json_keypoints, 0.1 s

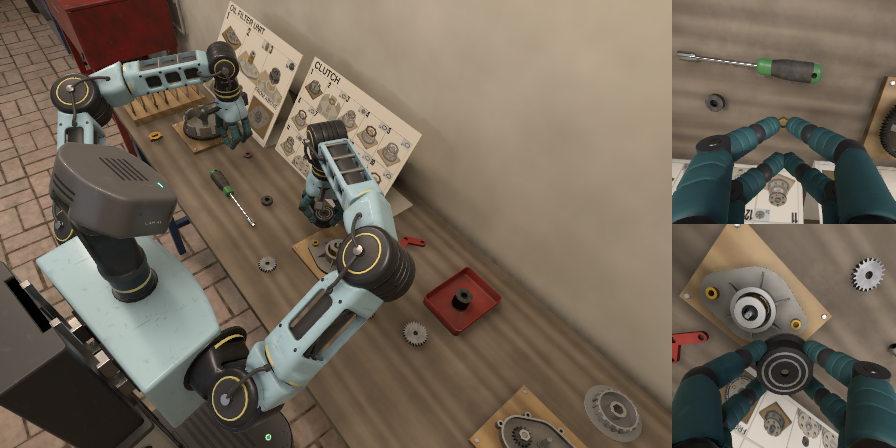R 470 -34 124, 1 0 -100, -55 84 -1, 30, tips 19 -22 131, 19 24 131, -19 24 131, -19 -22 131. L 489 302 141, 0 0 -100, 10 99 0, 4, tips 18 9 131, 19 -11 131, -19 -5 130, -19 5 130. Base. Camera -21 -451 850, 51 40 -76, 66 -75 5
{"right": {"points": [468.4, -33.9, 243.5, 483.7, -54.5, 123.7, 456.4, -12.7, 123.4], "thumb": [19.4, -22.0, 130.6], "index": [18.6, 24.1, 131.0], "middle": [-18.6, 23.8, 131.0], "ring": [-18.6, -22.3, 131.2]}, "left": {"points": [488.4, 301.5, 261.0, 489.8, 313.8, 141.0, 487.3, 289.9, 140.9], "thumb": [18.4, 9.3, 130.8], "index": [18.6, -10.9, 130.6], "middle": [-18.6, -5.2, 129.8], "ring": [-18.6, 5.2, 130.0]}, "base": [0.0, 0.0, 0.000]}

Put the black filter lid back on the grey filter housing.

{"right": {"points": [459.8, -82.7, 236.2, 469.7, -97.9, 116.3, 450.5, -68.5, 116.1], "thumb": [18.8, -10.3, 126.6], "index": [18.6, 4.2, 124.1], "middle": [-18.6, 4.0, 124.1], "ring": [-18.6, -2.5, 123.9]}, "left": {"points": [488.3, 301.6, 261.0, 489.5, 312.3, 141.1, 487.4, 291.8, 141.0], "thumb": [18.4, -4.8, 124.5], "index": [16.6, 11.2, 118.6], "middle": [-18.6, 13.3, 118.5], "ring": [-18.6, -14.3, 118.5]}, "base": [0.1, 0.1, 0.000]}
